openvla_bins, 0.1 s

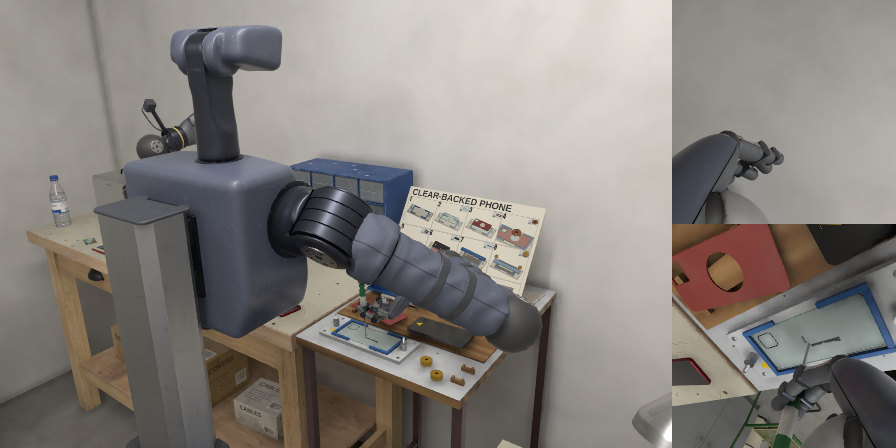R 64 167 1296, -95 -10 30, 0 94 33, 49, tips 15 13 124, 25 76 125, 4 78 125, -10 43 56, -22 41 51. L -287 -291 1451, 97 -25 7, 18 43 -88, 96, tips 15 12 123, 21 -106 124, 4 -106 125, -13 -107 122, -28 -104 102. Base. Camera 701, -4 -95 -32

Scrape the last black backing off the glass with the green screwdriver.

138 130 120 128 128 128 92 128 128 128 128 128 128 128 128 128 128 128 128 128 128 128 128 128 128 128 128 128 255 128 128 128 128 128 128 128 128 128 128 128 128 128 128 128 128 128 128
